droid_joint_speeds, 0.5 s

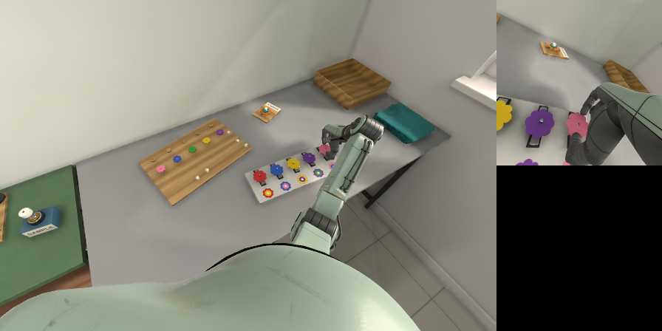R joints 9 36 76 21 -83 -30, 766 -22 39, -4 3 -100, 91 42 -2, 26, tips 22 24 130, 23 85 130, 8 54 76, -13 52 67. Torso joints 570. Base. Head 24 54. Camera 97 30 741, 54 24 -81, 41 -91 0

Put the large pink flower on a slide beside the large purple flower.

[0.00, -0.01, -0.02, 0.00, 0.03, -0.01, 0.91, 0.000, 0.000, 0.000, 0.000, 0.000, 0.000, 0.000, 0.000, 0.000, 0.000, 0.000, 0.000, 0.000, 0.000, 0.000, 0.000, 0.00, 0.00]
